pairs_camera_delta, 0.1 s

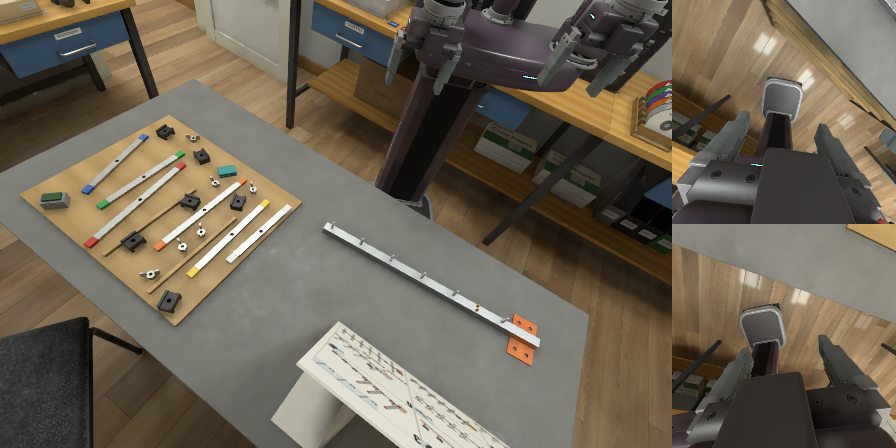R 162 -296 657, -16 56 82, -98 -16 -8, 94. L 449 -271 607, -16 56 81, -98 -16 -8, 94. Base. Camera 593, 16 -56 -81

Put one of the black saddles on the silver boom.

R: position x=-1 y=-1 z=+0 rotation rx=-0.1 ry=+0.0 rz=+0.0 | L: position x=-1 y=-1 z=+0 rotation rx=+0.0 ry=+0.1 rz=+0.0 | base forward=-7 left=-37 turn_left=+7.4
